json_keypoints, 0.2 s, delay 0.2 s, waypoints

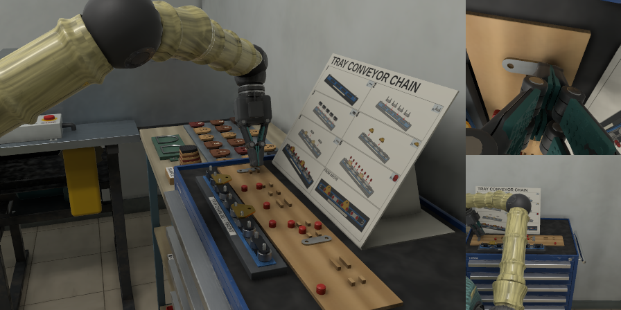R 794 88 996, -1 -40 -91, 100 -2 0, 0. Camera 569 -935 1400, 15 92 -35, 99 -17 -1
{"arm": {"points": [795.0, 136.2, 1105.6, 784.1, 88.0, 995.8, 804.1, 87.6, 995.8]}}

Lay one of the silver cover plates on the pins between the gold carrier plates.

{"arm": {"points": [794.6, 136.2, 1135.0, 761.6, 88.3, 1025.2, 825.8, 87.0, 1025.3]}}
